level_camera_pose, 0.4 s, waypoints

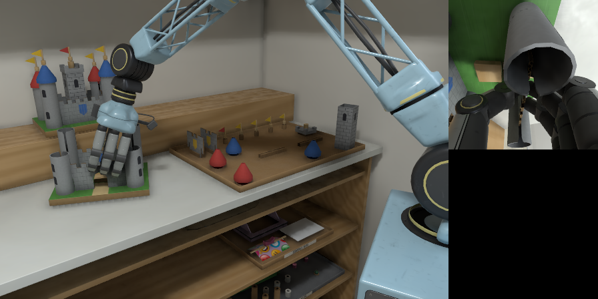R -320 372 917, -32 94 -16, 25 -7 -96, 0, tips 0 -12 176, 30 11 178, 0 10 178, -30 10 178. Camera 455, -1 34 94, 100 2 0
R420593479468594484525493404000t500500500i500500500m500500500r500500500

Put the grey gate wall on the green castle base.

R420593479468594484525493404003t500499500i500501500m500501500r500501500
